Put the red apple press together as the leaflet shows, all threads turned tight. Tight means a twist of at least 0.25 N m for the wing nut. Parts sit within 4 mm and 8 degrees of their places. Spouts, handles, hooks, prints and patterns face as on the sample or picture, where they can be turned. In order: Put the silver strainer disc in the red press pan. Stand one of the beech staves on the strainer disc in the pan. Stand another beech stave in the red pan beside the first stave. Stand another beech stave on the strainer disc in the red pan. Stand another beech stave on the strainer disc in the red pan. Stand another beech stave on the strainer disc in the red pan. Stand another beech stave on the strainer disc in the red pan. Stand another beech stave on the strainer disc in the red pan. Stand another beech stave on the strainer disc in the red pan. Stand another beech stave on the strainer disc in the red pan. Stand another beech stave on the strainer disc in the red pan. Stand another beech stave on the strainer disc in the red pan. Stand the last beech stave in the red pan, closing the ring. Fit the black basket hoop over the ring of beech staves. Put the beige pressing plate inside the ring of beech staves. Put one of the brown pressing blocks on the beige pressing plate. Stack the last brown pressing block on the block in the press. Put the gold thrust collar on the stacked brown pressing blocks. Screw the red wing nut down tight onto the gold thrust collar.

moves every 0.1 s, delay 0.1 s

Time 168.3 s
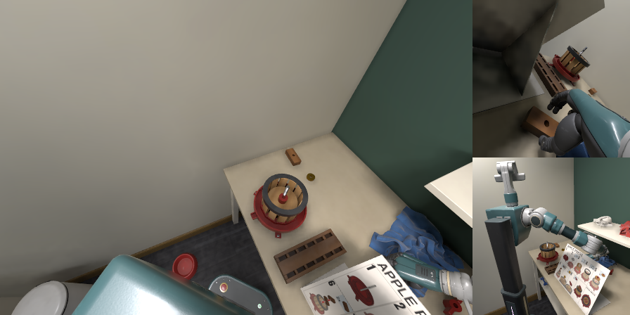C553 R624683263485598509417482554050t515514624i524579625m506579625r490541566l479539559e610596197

R498507499i500495500m500495500
R498503499t500504500i500495500m500496500
Rt500504500i500495500m500495500
Rt500504500i500495500m500495500
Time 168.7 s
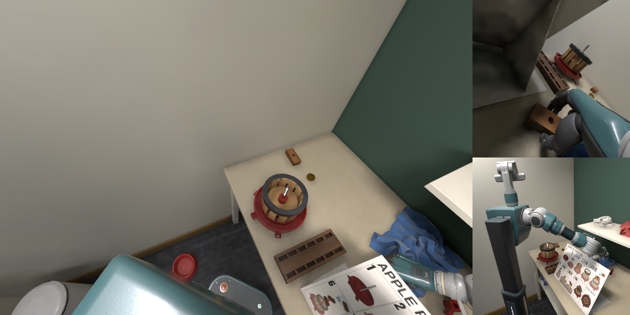C553 R624685263485598509417482554040t515518624i524573625m506573625r490541566l479539559e609598198

Rt501500500i500499500m500501500
Rt501511499i499495499m500496499r500500499l500500499
Rt502522495i499491498m500492497r500500497l501500498
Rt502529491i499486496m500487495l501500497
R498498500t502527492r500500497
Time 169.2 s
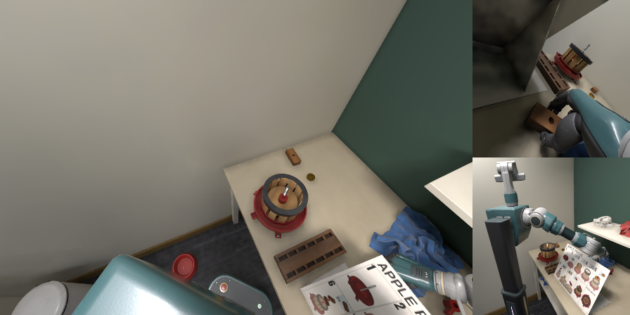C553 R624686263485598509417483554035t515521624i524571625m507572625r490541564l479539557e609598198

R495494501500499500500t502528492i498484496m499485495r500500497l501501497
R491488504500497500500
R480485510500492500500r500500497l500500498
R470484516499487501500t503529491r500500497l500500498e504495507
